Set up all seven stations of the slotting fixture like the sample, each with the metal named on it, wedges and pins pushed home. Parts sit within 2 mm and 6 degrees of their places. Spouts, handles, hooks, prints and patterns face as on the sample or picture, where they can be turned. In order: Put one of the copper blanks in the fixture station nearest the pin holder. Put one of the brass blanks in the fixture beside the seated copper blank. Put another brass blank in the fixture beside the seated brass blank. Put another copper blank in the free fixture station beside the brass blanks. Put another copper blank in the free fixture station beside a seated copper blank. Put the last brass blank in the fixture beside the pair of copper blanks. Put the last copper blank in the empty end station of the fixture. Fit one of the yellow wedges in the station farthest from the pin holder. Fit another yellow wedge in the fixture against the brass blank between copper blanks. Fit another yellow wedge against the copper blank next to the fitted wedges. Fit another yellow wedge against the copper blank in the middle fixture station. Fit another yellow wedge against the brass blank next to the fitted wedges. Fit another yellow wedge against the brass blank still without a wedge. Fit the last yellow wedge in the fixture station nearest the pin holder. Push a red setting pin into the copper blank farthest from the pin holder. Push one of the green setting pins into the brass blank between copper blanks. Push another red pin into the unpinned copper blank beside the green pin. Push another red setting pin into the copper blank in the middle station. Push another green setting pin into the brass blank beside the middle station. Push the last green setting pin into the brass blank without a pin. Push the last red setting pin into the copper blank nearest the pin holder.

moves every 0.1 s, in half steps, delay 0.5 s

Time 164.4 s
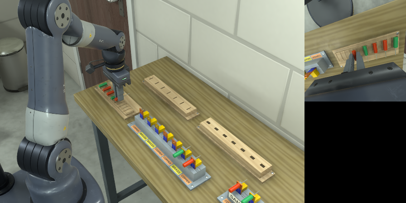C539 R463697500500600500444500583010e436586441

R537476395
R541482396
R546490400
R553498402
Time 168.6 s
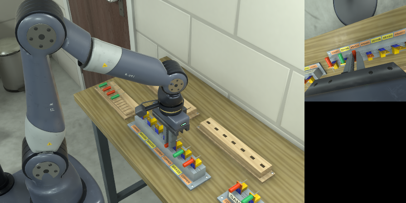C539 R505689434497600498444500583010e440582416

R500492498
R500480498
R495476505
R489480516
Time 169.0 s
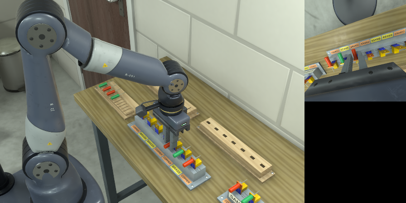C539 R505689434497600498444500583017e440582416

R478484535
R462488558500500498500
R451494576
R445496588
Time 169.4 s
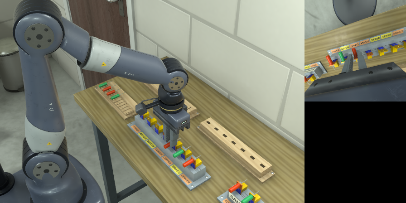C539 R505686434497600499444500583017e439582416

R442498592
R442502592
R441506595
R441510595502500500500
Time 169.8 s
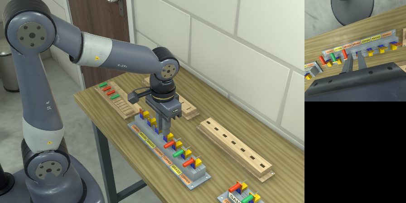C539 R500683442498600498444500583017e434581416

R441512595
R442516592
R442520592502500502500
R443522594
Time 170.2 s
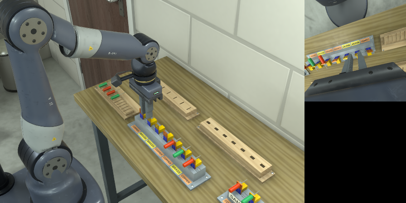C539 R486683463499600498444501583017e431581418

R442524592504500499500
R442526592
R445526588
R455526576
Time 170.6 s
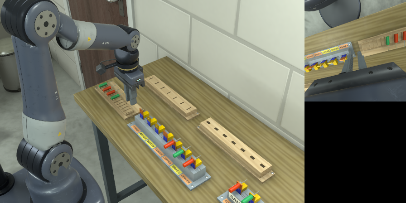C539 R473686484500600498444501583017e433582425

R466526555
R478526535
R489524518
R497520507
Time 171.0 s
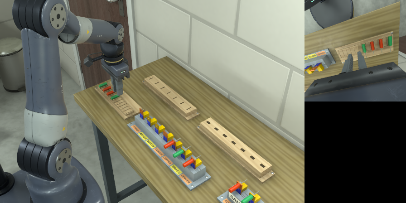C539 R460692504500600499444501583017e434585437

R500516500
R500514498
R500510498
hold
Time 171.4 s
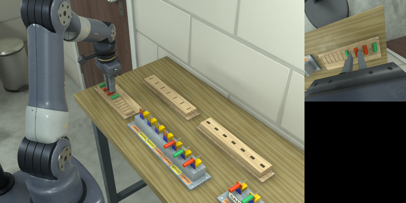C539 R454697514500600500444501583017e434589448

hold
hold
hold
R502498498500500500483
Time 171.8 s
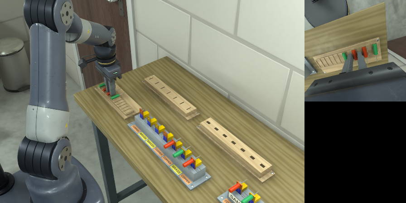C539 R453701515500600500444500583017e435590451

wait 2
R500500498
R500498498
R500488498
R501478496
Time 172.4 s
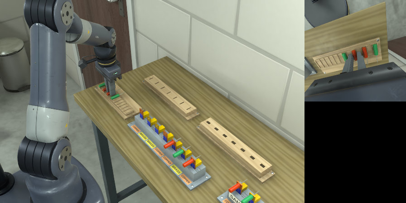C539 R453701515500600500444500583011e435590451

R501476485
R505478473
R511480449
R516482426
R520484411
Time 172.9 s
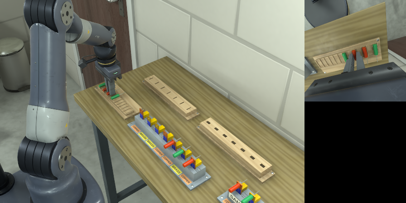C539 R453700515500600500444500583010e435590451

R524486404
R530486401498500500500
R532486402
R535488406
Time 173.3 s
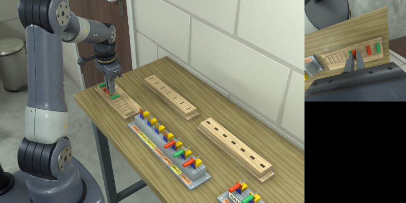C539 R455696509500600500444500583010e434587444

R539488407498500500500
R544488408
R548490409
R551492413
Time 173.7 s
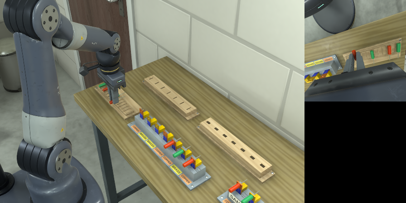C539 R459693492500600500444500583010e432583429

R555492412
R560492417498500500500
R562492421
R558494430
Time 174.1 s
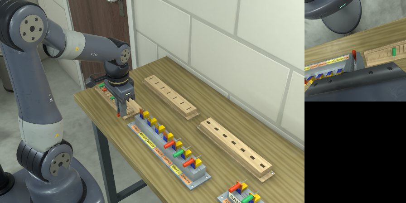C539 R468690469499600500444499583010e427581417

R548496444
R536498463
R522500477498500500500
R510502488
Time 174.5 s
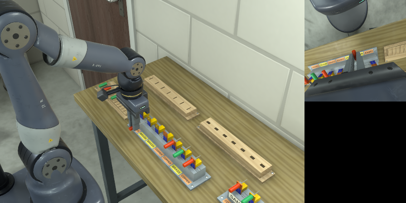C539 R480689451498600500444499583010e425581413

R504504497
hold
R500502500
hold
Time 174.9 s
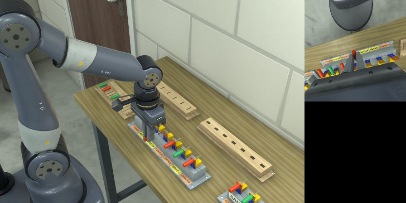C539 R490688439498600499444499583010e428581414

hold
hold
R502498502
R504498501
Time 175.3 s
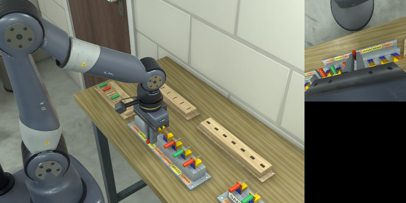C539 R491688438498600499444500583010e429581414

R507500503
R509500506
R512500508
R509500506
R507500503
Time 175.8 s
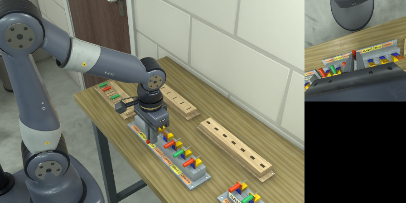C539 R492688438498600499444500583010e429581414

hold
hold
hold
R507500505
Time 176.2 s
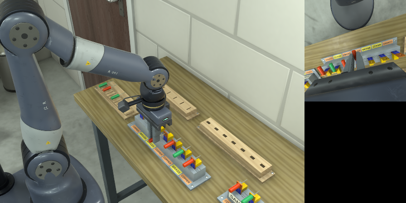C539 R494688440498600499444500583010e431581415

R514500510
R516500511
R518502511
R521500512
R518500511
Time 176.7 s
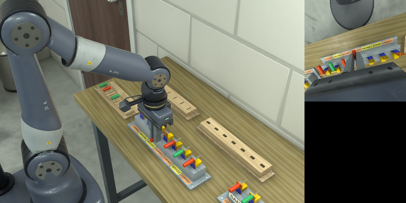C539 R494689440498600499444500583010e432581415

R509500506
R507500505
R505500503
R502500502
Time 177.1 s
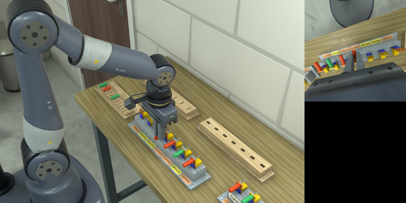C539 R498689442498600499444500583010e436582417

hold
hold
R502500502500500498510
R502500502500500498507
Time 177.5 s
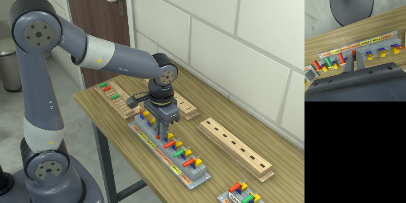C539 R499689443497600498444500583010e437582417

hold
hold
R500494498
R500482498
R497476505
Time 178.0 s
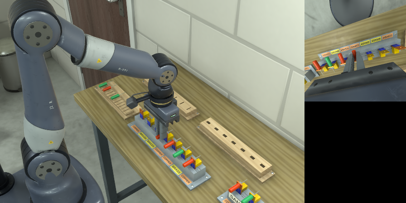C539 R499689443498600498444500583012e437582417

R490480514
R480486532
R465488553
R456492569
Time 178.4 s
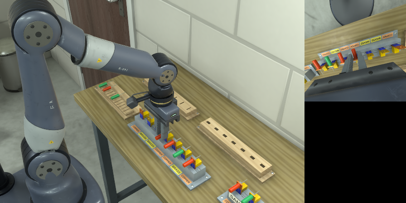C539 R499688443498600498444501583017e437582417

R450496581502500500500
R447500585
R447504585
R447510585
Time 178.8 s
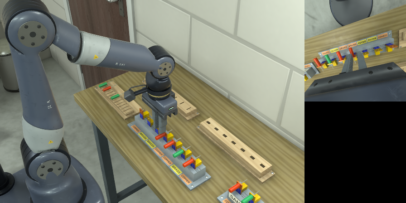C539 R497684447498600498444501583017e434581417

R447514587502500500500
R447518587
R447522585
R447524587
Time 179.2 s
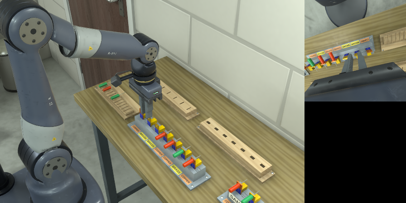C539 R486683463499600498444501583017e431581418

R447526585
R450528581502500500500
R458528569
R469528553
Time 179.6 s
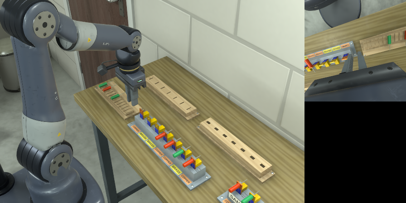C539 R476685480500600498444501583017e433582425

R480528532
R489526516
R497522505502500500500
R500518500
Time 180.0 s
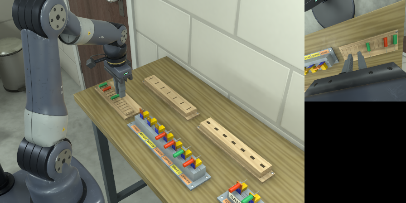C539 R463691500500600499444501583017e435585437

R502514498
R502510498
hold
R500500498
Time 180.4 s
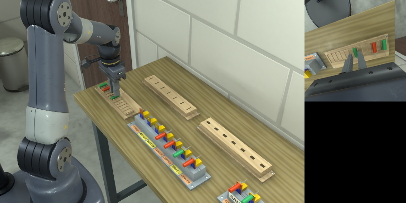C539 R458698508500600499444501583017e435588446

hold
hold
R500498498500500500483
hold
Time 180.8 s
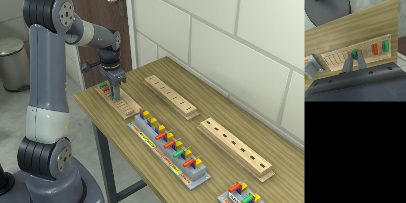C539 R458701509500600499444501583017e436589447

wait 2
R502494498
R502484498
R500476492
R500476480
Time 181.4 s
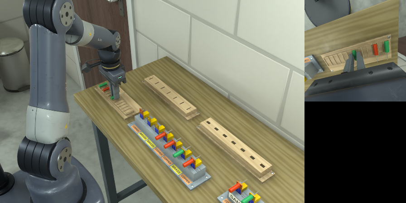C539 R458701509500600499444501583011e436589447

R504478456
R507480431500500502500
R514480412
R518482403
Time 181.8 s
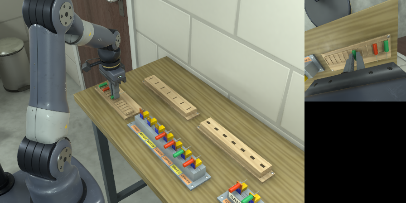C539 R458700508500600499444501583010e436588447

R525484397
R531484396
R538486399498500500500
R545486402
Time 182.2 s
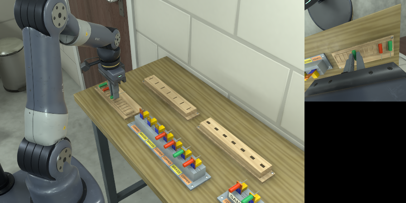C539 R459695500500600500444500583010e434585438

R553488406
R560488409
R560490419496498501500
R556492432
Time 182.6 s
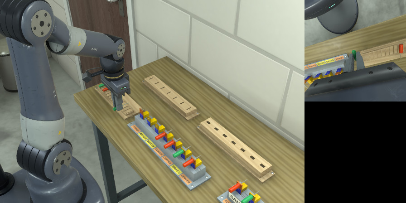C539 R464692479499600500444499583010e429581422

R546494451
R531496468
R517500484
R509504494
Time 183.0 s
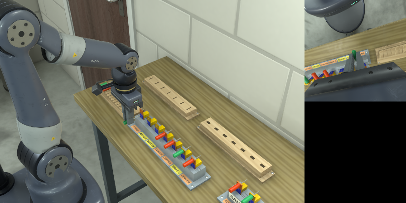C539 R475689459499600500444499583010e425581414

hold
R500502500
hold
hold
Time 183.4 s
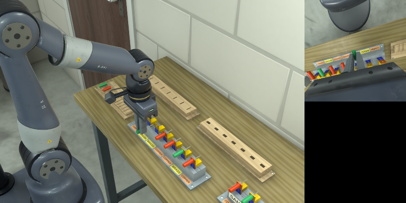C539 R484688448498600499443500582010e426581414

hold
R502500500
R502500502
R507500503
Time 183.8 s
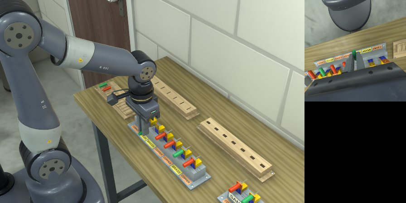C539 R485688447498600498443500582010e427581414

R509500504
R511500506
R509500506
R507500505
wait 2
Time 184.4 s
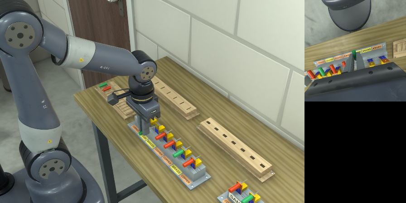C539 R486688448498600498443500582010e428581414

hold
R507500503
R514500508
R516500511
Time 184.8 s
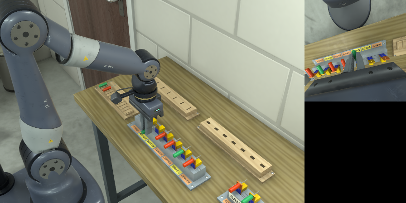C539 R488689449498600498443500582010e430581416

R519500513
R519500513
R518500511
R511500506
